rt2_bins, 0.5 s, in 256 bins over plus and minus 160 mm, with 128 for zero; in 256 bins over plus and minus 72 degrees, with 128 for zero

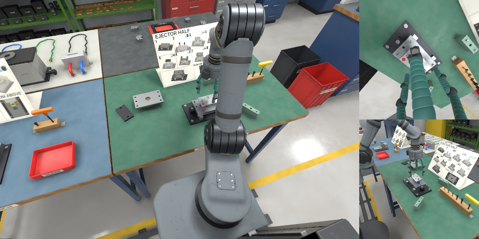R 531 -183 122, 1 -1 -100, 100 0 1, 92. Base. Camera 8 146 748, 54 -18 -82, -31 -95 0

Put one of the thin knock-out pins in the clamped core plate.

0 128 128 129 128 128 128 72 128 111 128
